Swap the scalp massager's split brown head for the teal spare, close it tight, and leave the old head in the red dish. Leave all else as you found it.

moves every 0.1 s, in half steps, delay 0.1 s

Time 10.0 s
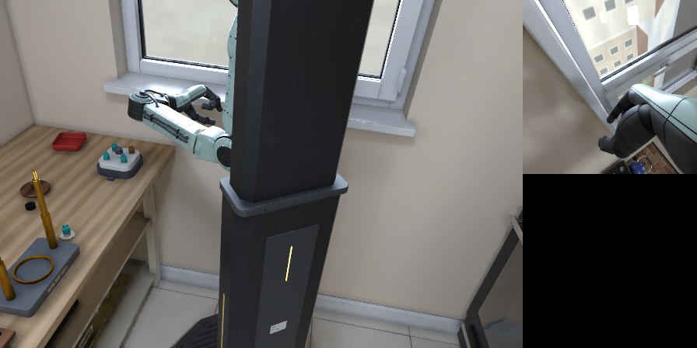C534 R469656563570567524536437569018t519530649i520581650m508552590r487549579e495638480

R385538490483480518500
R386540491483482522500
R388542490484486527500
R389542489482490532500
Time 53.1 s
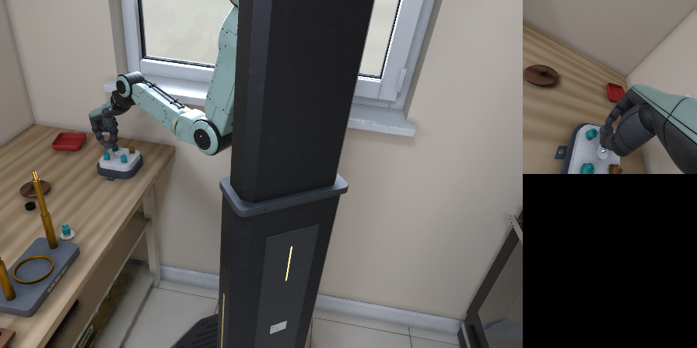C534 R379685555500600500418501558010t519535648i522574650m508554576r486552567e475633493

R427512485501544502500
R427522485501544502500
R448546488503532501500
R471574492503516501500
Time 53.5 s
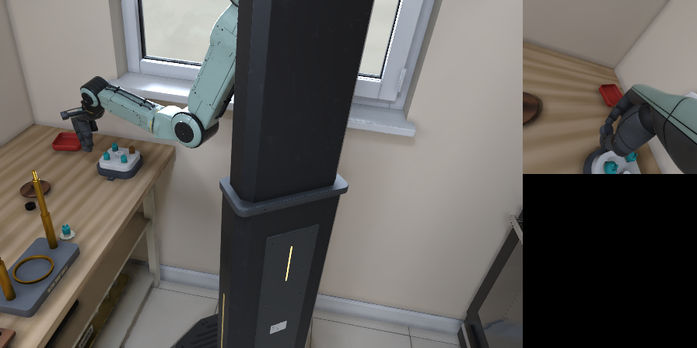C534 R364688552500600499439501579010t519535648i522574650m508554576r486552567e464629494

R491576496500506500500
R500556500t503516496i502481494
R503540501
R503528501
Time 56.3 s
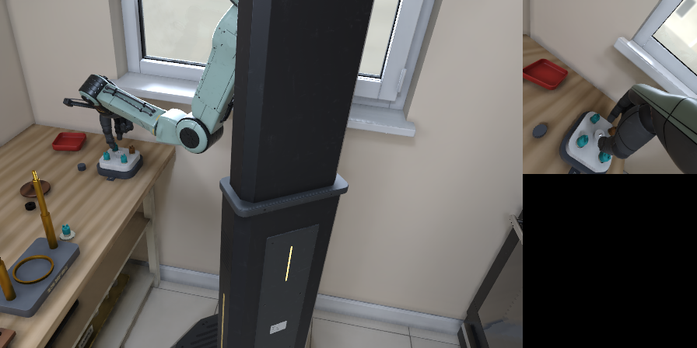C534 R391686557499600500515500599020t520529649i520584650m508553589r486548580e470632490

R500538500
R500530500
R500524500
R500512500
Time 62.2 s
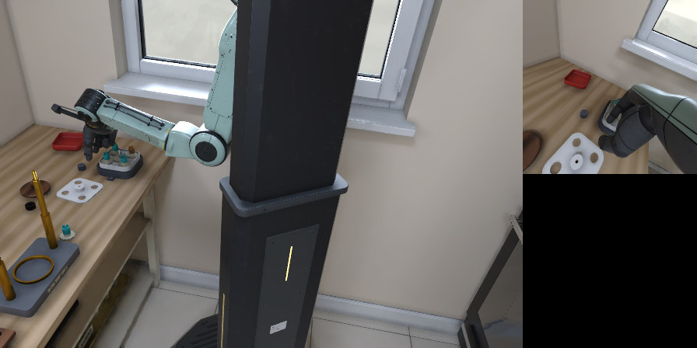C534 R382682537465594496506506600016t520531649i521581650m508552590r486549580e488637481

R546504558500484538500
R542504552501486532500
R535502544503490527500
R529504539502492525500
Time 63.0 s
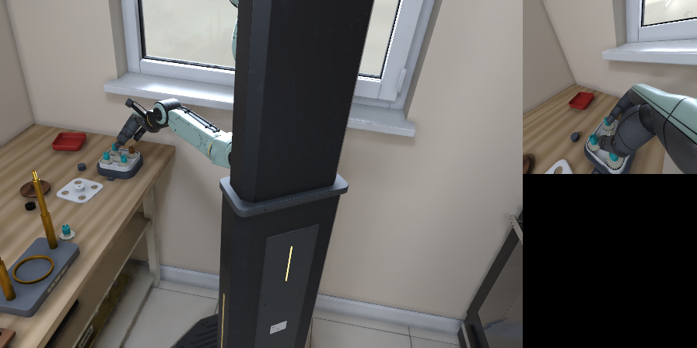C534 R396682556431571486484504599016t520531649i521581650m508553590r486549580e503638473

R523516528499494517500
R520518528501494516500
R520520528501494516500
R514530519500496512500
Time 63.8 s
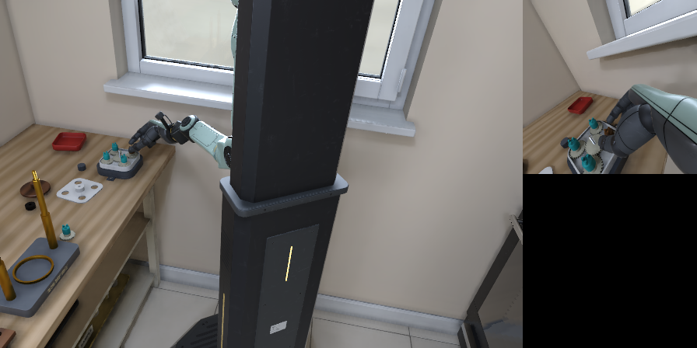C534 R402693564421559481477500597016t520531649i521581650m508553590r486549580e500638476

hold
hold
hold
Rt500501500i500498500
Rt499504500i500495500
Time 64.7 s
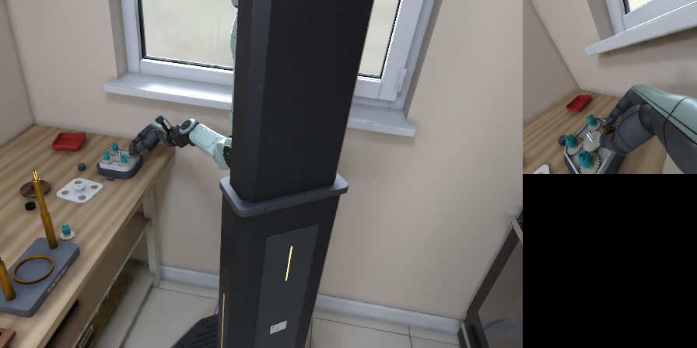C534 R402694564421559481477500597007t519537649i521574651m508553590r486549580e500638476

Rt500501500i500497499
R500498500t501506498i501492497m500500498r500500498
R500490500t501512496i502487495m500499496r500500496
R500478500t502516495i503485495
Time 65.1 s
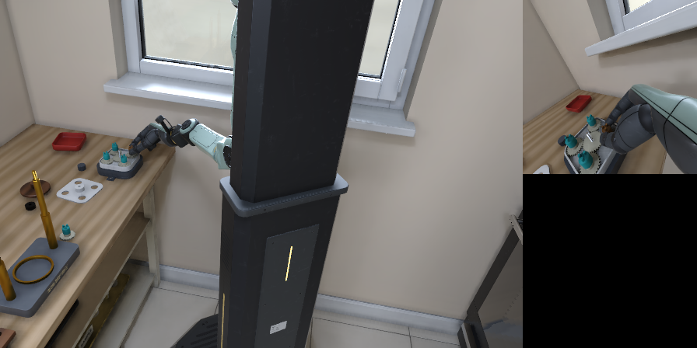C534 R402694564421559481477500597006t519537649i521571650m508553589r486549579e500638476

R499460498m500500496r500500497
R497442499m500500496r500500497
R483420499m500500496r500500497
R466402498500502500500m500500496r500501497
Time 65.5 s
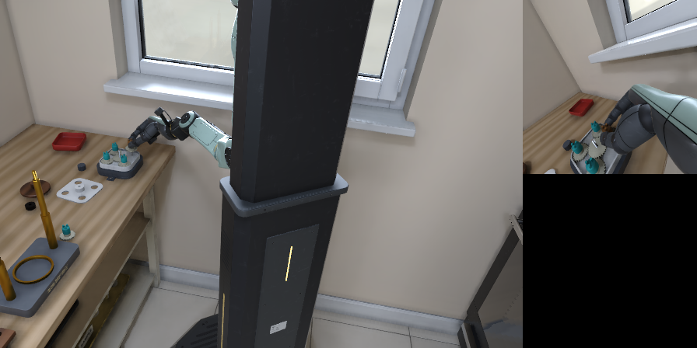C534 R402683564421559482477500597004t520538648i522571650m508552583r486549574e502638474

R451394500500504500500m500500496r500501497
R436398507500504500500
R418414520501504502500m500500497r500501497
R405432533501504502500
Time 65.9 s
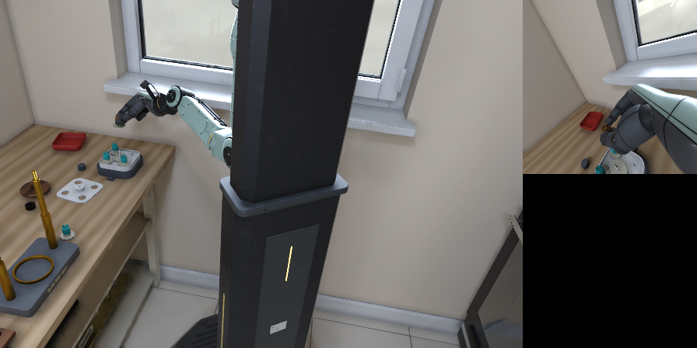C534 R392663565421559484480500598004t520538648i522571650m508552579r486550571e499638478

R398444540498504501500m500501498r500501497
R394454545498504501500
R393468548500504500500
R395482551502504499500
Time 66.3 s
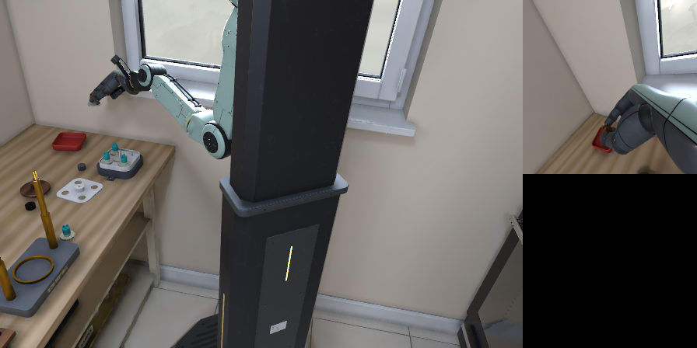C534 R369650574420559486483500599005t520538648i522571650m508553577r486551567e483635493

R410508549
R427534546
R440552540
R455564530501502502500
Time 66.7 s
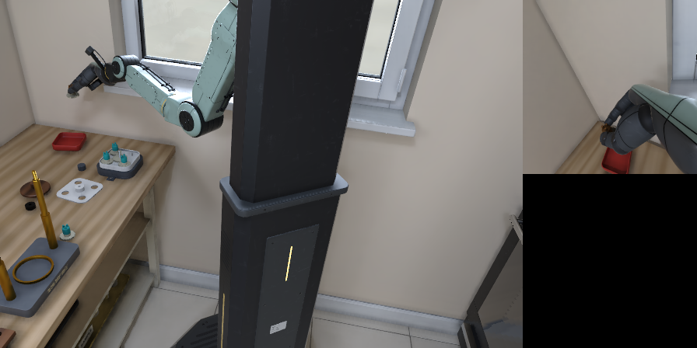C534 R349651585420559487484500599005t520538648i522571650m508553577r486551567e467628506

R471570521
R489558512
R500538504
R506518501
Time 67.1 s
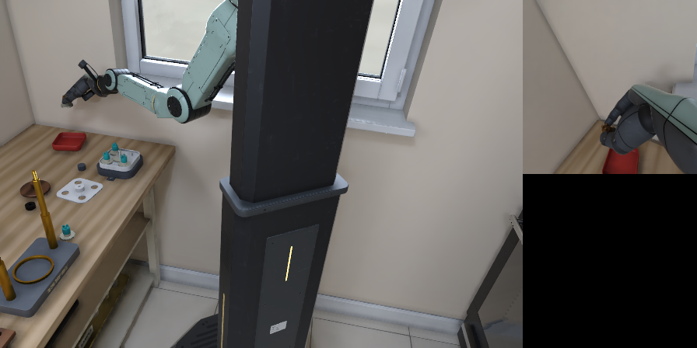C534 R341664590420558488485500599005t520538648i522571650m508553577r486551567e459622512

hold
hold
R500502500499502498500
hold
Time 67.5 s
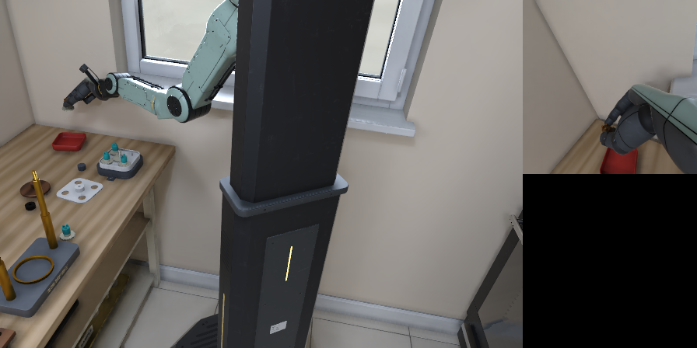C534 R342666590420559488485500599005t520538648i522571650m508553577r486551567e459622512

hold
R503502501
R502510499e502512499
R500526500e500528500
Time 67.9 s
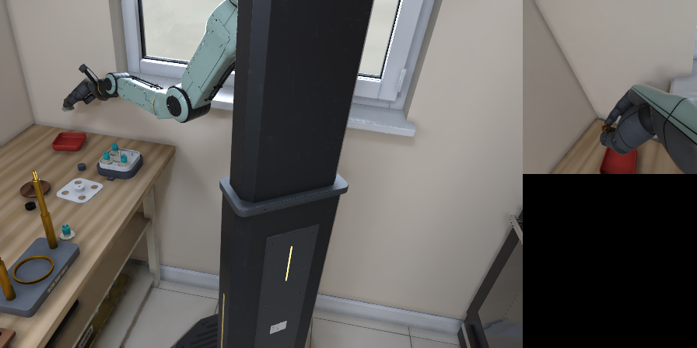C534 R342667590420559488486500599005t520538648i522571650m508553577r486551567e459622512

R500540500e500540500
R501550502e498542501
R501552502t503515495i501486495m500501499r500501500e498540501
R500546500e498540501
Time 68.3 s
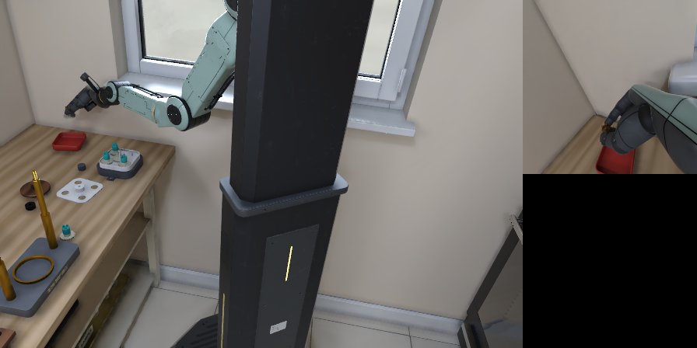C534 R342677590420559488486500599005t520538648i522571650m508553577r486551567e459632512

R500538500e500540500
R500536500e502540499
R500538500e502540499
R500540500e500540500
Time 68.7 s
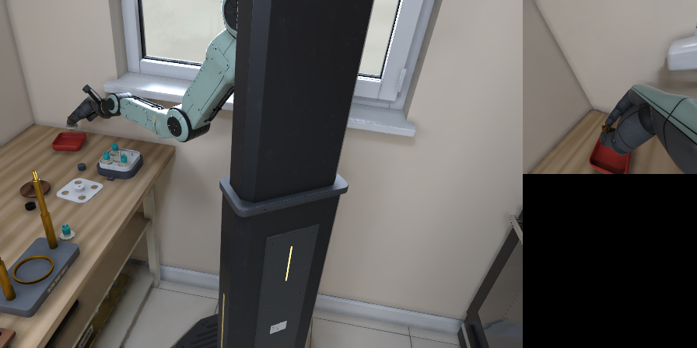C534 R342685590420559488486500599005t520539648i521571650m508554576r486552567e459638512

R500532500e502542499
R500518500e503534498
hold
hold
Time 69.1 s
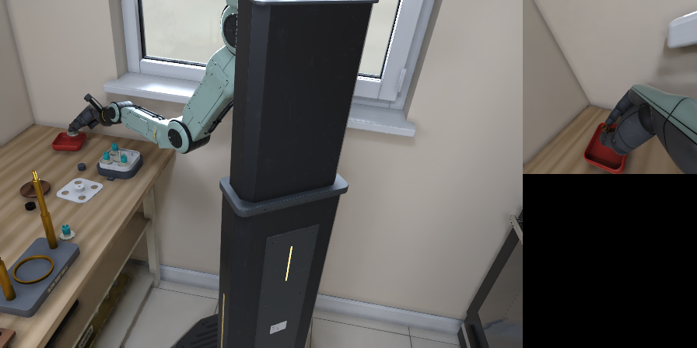C534 R342692590420559488486500599005t520539648i521571650m508554576r486552567e459648512

hold
hold
R500500500
R497506499
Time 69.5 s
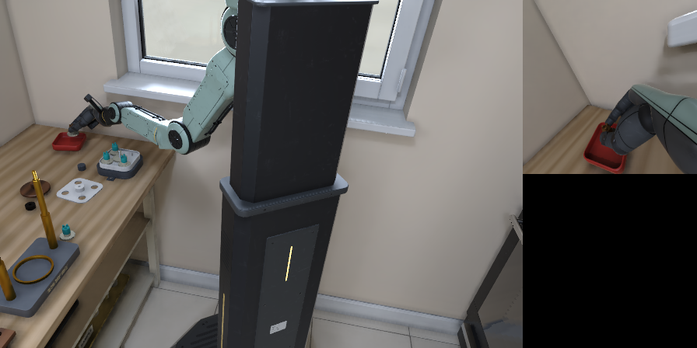C534 R342692590420559488486500599005t520539648i521571650m508554576r486552567e459647512

R493516497
R492528498
R494540499
R497540499
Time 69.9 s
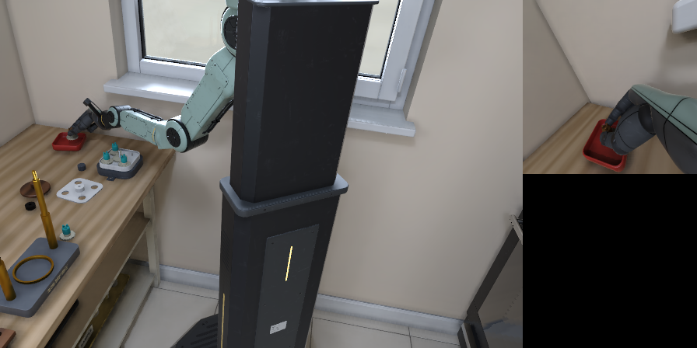C534 R340696590420559488486500599005t520539648i521571650m508554576r486552567e457646512

R500532500
R500518500
R500506500t501515496
hold
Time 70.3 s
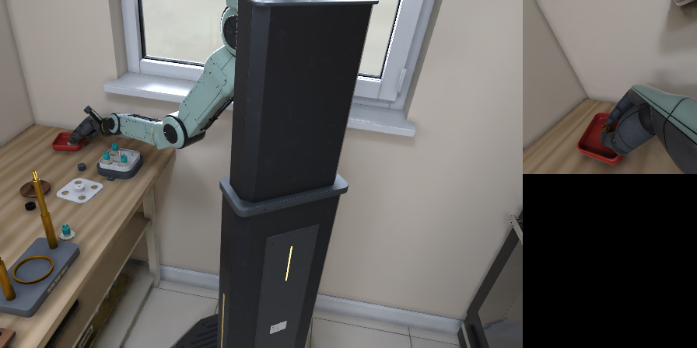C534 R340702589420559488486500599005t520539648i521571650m508554576r486552567e455644514

hold
R500500500t501508498i501493498
Rt501500500i500499500
Ri500501500
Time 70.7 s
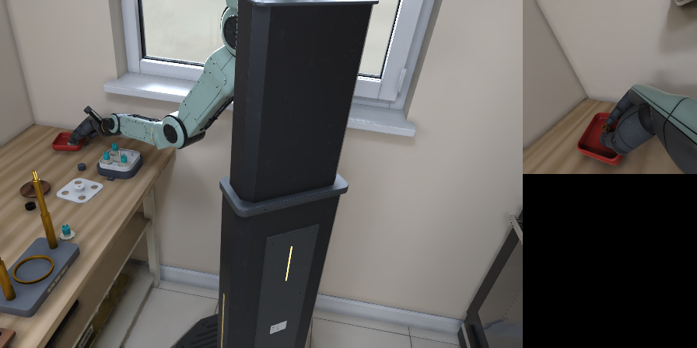C534 R340702589420559488486500599006t520538648i521572650m508554576r486552567e455644514

Rt500499500
Ri500501500
R500498500t500499500
R500488500t500495499i499505499m500500501r500500501
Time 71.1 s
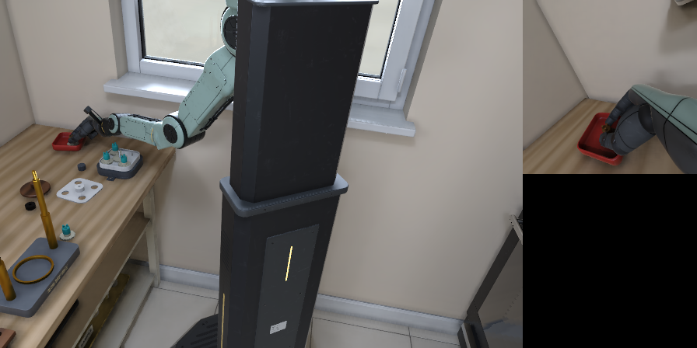C534 R340702589420559488486500599008t520536648i521574650m508554576r486552567e455644514

R501476497t500493500i499508500m500501504r500498505
R504460481500498500500t500495500i499506500m500498508r500499506
R507452458500494500500t500499500m500498509r500499506
R513470426500490500500r500499506
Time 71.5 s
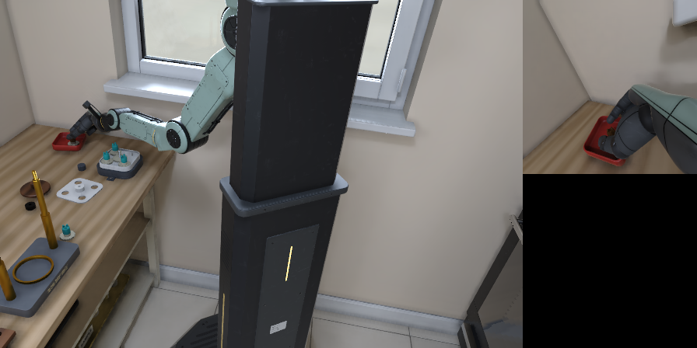C534 R341696587420559488485500599017t520531648i520581650m508553582r486551573e458647512

R514490399501486502500t500501501r500498505
R519502387500486500500m500500503r500498504
R521502383500486500500
R527502384498484501500m499500503
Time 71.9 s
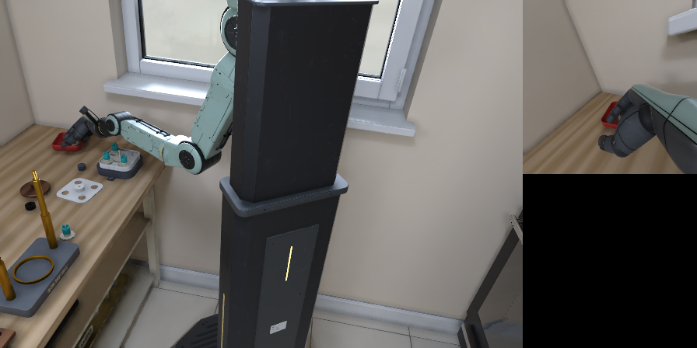C534 R344693564422560481476500597016t520531649i520581650m508552587r486548579e468655499

R531502384498484501500
R535500386498486501500m500500501
R539502388498488501500
R541502389498488501500
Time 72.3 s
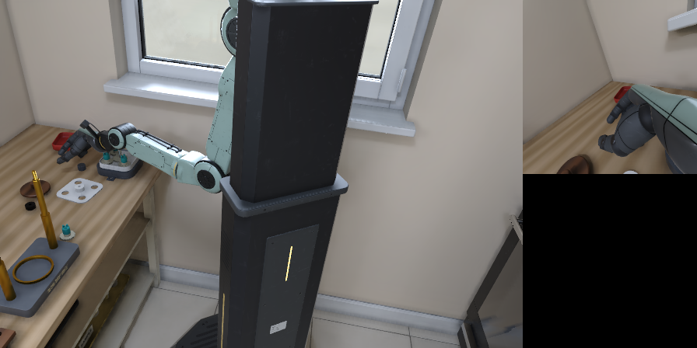C534 R352693536424559473466500594016t520532649i520581650m508552589r486548579e485662484

R544502390500488500500
R544502390500488500500
R544502390498488501500
R544502390498486501500
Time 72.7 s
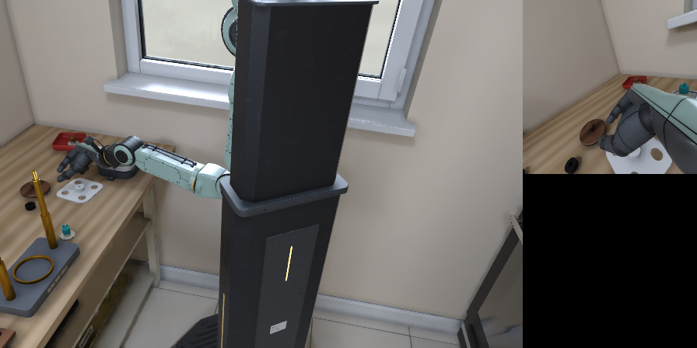C534 R362693511426560468459500591016t520532649i520581650m508552589r486548579e500663476

R544502390498486501500
R546504389498488501500
R551504393498488501500
R567502408498490501500
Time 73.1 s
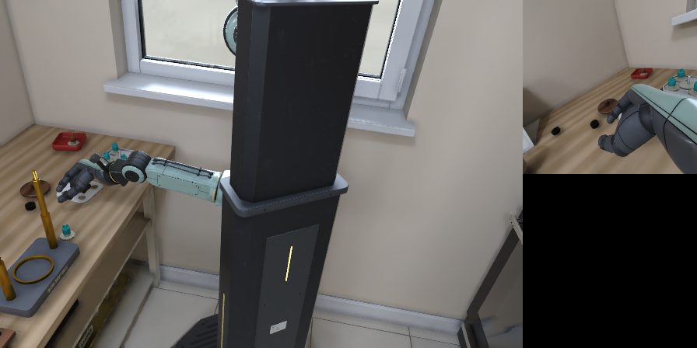C534 R371693490429559463453500588016t520532649i520581650m508552589r486548579e512662474

R586502430498492501500
R589504458
R581508478497494499500
R550516490
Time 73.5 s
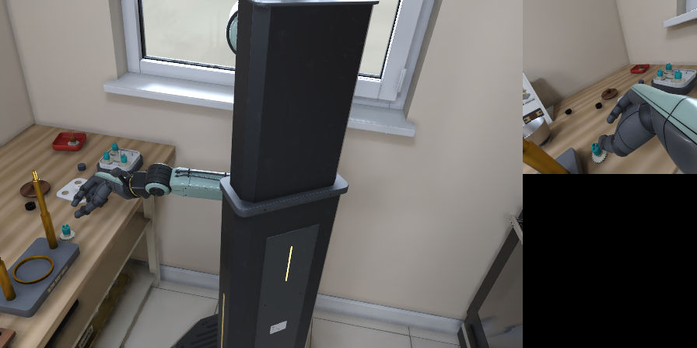C534 R391693477430559459449500586016t520532649i520581650m508552589r486548579e534657477

R521524496500498500500
R505518497
hold
hold
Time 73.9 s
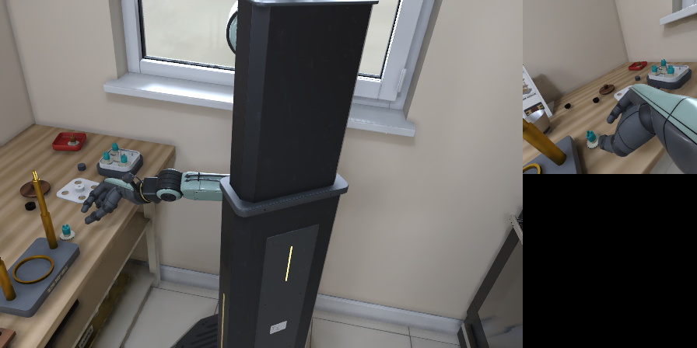C534 R393696476431559459449500586016t520532649i520581650m508552589r486548579e536657477

R500500500
hold
hold
R492504495
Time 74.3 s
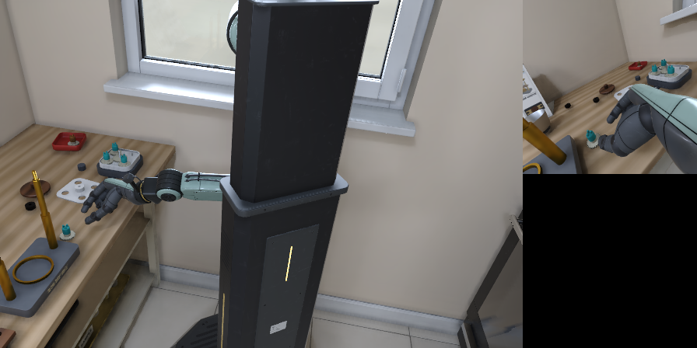C534 R393696476431559458449500586016t520532649i520581650m508552589r486548579e536657477

R484508489
R471516480
R462522474
R462520474
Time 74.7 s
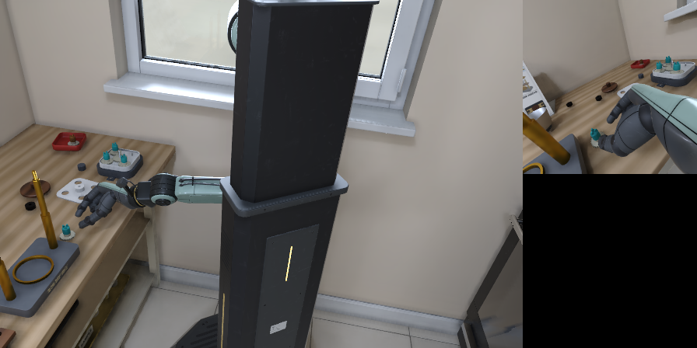C534 R389699473430559458449500586016t520532649i520581650m508552589r486548579e532658478

R467518478
R476514484
R484510489
R491506494
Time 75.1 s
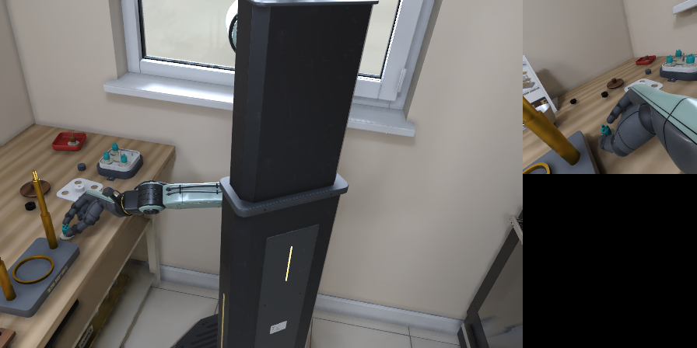C534 R382703469431559459449500586016t520532649i520581650m508552589r486548579e524660479

hold
hold
hold
R501500502499500498500t499505500i500496500
Rt500506500i501495500
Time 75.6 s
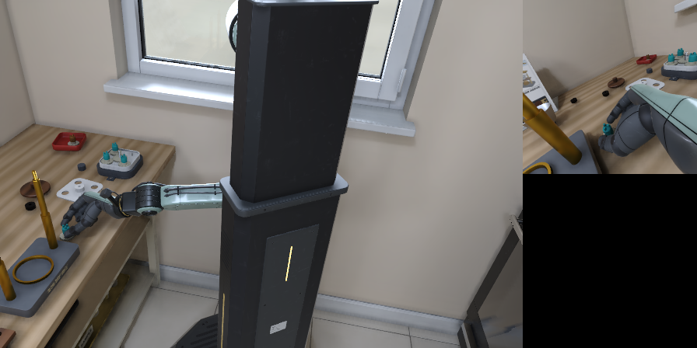C534 R381703468431559458449500586016t520532649i520581650m508552589r486548579e523661479

R500500500t500506500i501495500
R500500500501500502500t500506500i501495500
Rt499506500i500495500
Rt500502499i500499499
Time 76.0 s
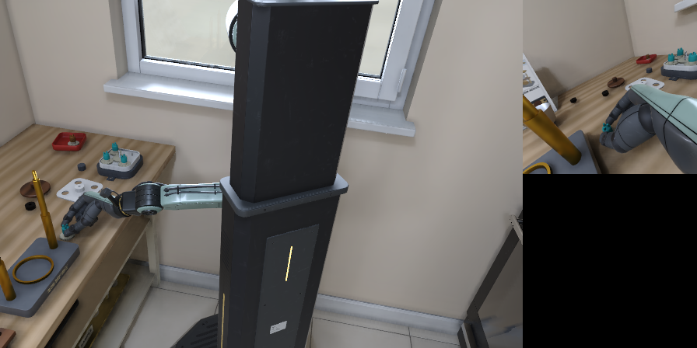C534 R381703468431559458449500586006t520539649i521575651m508552589r486548579e523661479

Rt501506498i501493498m500500499r500501499
R500498500t501512496i502488496m500500496r500500497
R500488500t501516495i502485495r500500496
R502476499m500500496
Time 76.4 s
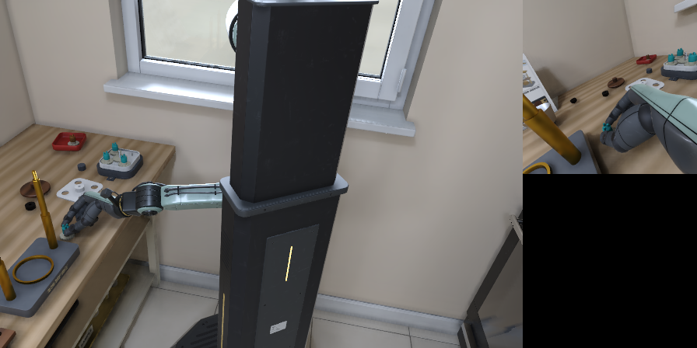C534 R381703468431559459449500586004t520540649i521574650m508552587r486548577e523660479

R500454500m500500496r500500497
R500434500t502515495i502486496m500500496r500500497
R500426500m500500496r500501497
R499430498m500500496r500501497
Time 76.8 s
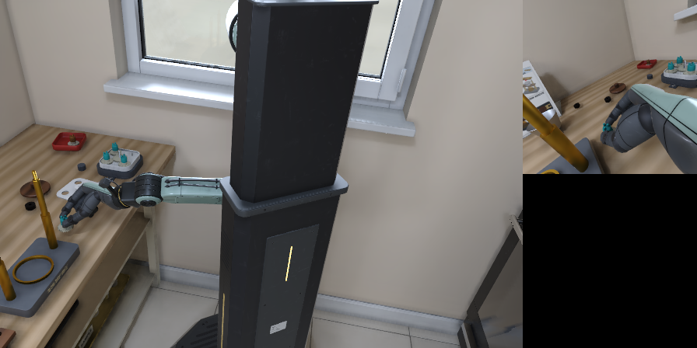C534 R381691468431559459449500586003t519541648i521574650m508553582r486548573e524660480

R497446499
R497466499i503485495m500500497r500501497
R500486500
Rm500501498r500501498
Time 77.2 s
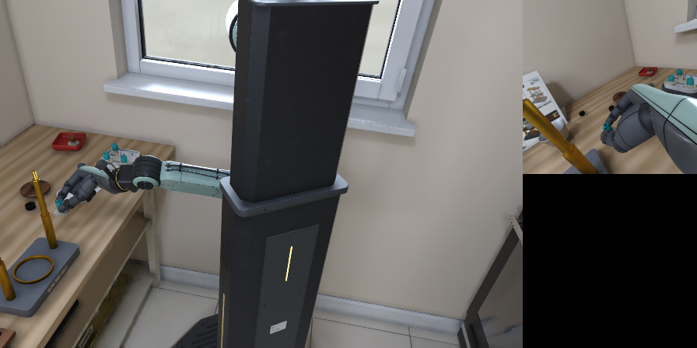C534 R381682468431559459449500586003t519541648i521574650m508553578r486550570e523660480

hold
Rm500501499r500502499
R500498500
R500490500e500490500
R500478500e500476500
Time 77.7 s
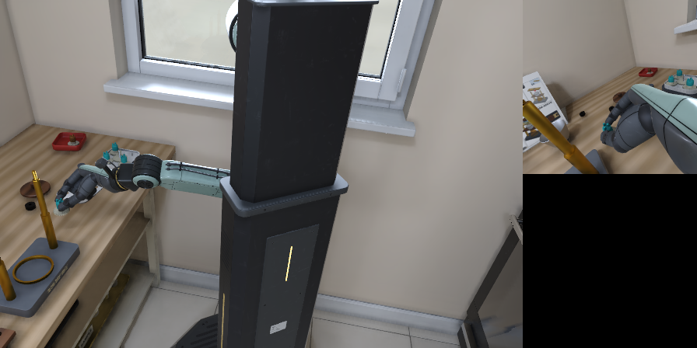C534 R381681468431559459449500586004t519541648i522574650m508554576r486552568e524660480

R500464500e500464500
R500452500e499460498
R500448500e497460499
R500456500e499460498
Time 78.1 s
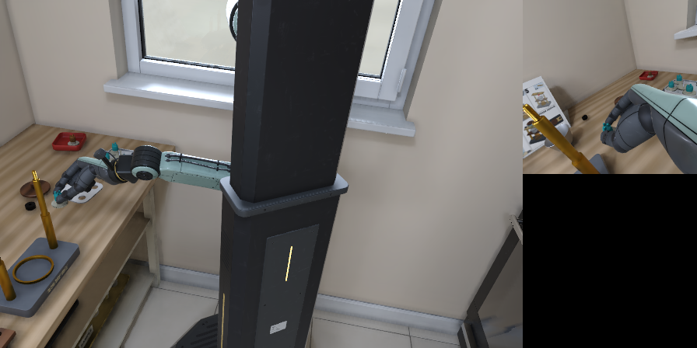C534 R381671468431559458449500586004t519541648i522574650m508554576r486552568e523651480

R500460500e500460500
R500460500e500460500
R500462500e500460500
R500462500e500460500
